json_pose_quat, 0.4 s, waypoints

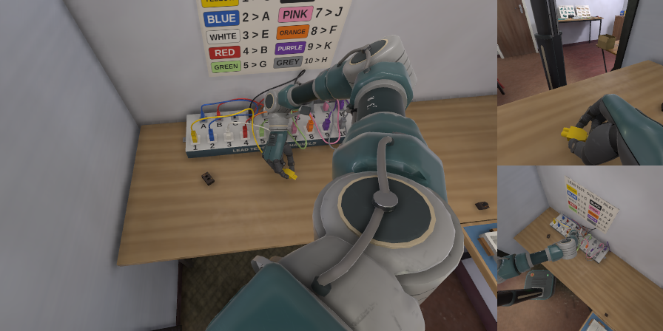R 283 -415 59, -58 -8 -81, -13 99 0, 5, tips 17 33 124, 16 62 125, 6 44 67, -10 40 59, -21 40 54. Base. Head -45 57. Camera 104 -55 698, 38 -38 -84, -71 -71 0
{"arm": {"position": [0.283, -0.415, 0.059], "rotation": [0.309, 0.062, -0.949, 0.021], "gripper": 0.005, "thumb": [0.017, 0.033, 0.124], "index": [0.016, 0.062, 0.125], "middle": [0.006, 0.044, 0.067], "ring": [-0.010, 0.040, 0.059], "little": [-0.021, 0.040, 0.054]}, "base": [0.000, 0.000, 0.000], "head": [-0.783, 1.001]}

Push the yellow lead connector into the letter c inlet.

{"arm": {"position": [0.277, -0.370, 0.130], "rotation": [0.238, -0.120, -0.963, -0.032], "gripper": 0.000, "thumb": [0.019, 0.062, 0.111], "index": [0.021, 0.033, 0.111], "middle": [0.006, 0.044, 0.063], "ring": [-0.010, 0.042, 0.056], "little": [-0.022, 0.042, 0.051]}}
